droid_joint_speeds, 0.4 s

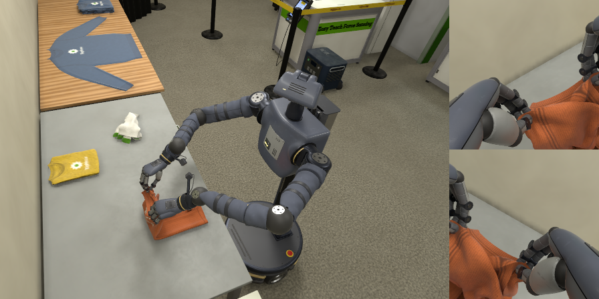R joints 63 30 -62 93 31 -58 59, 681 -63 964, 29 27 -92, 95 8 32, 0, tips 18 47 121, 21 60 126, 4 56 125, -13 51 121, -27 53 110. L joints 96 34 -109 92 39 -37 87, 684 73 964, 27 -28 -92, -94 11 -31, 0, tips 18 -48 120, 20 -62 126, 4 -58 124, -12 -54 122, -28 -57 109. Torso joints 666. Base. Camera 807 787 2026, -35 -63 -69, -91 42 8

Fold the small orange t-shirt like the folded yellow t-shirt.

[-0.49, 0.14, 0.02, 0.54, -1.06, 0.06, 0.52, 1.00, 0.000, 0.000, 0.000, 0.000, 0.000, 0.000, 0.000, 0.000, 0.000, 0.000, 0.000, 0.000, 0.000, 0.000, 0.000, -0.48, 0.25, 0.21, 0.56, -1.38, -0.43, 0.70, 1.00, 0.000, 0.000, 0.000, 0.000, 0.000, 0.000, 0.000, 0.000, 0.000, 0.000, 0.000, 0.000, 0.000, 0.000, 0.000, -0.005, 0.000, 0.000, 0.000]
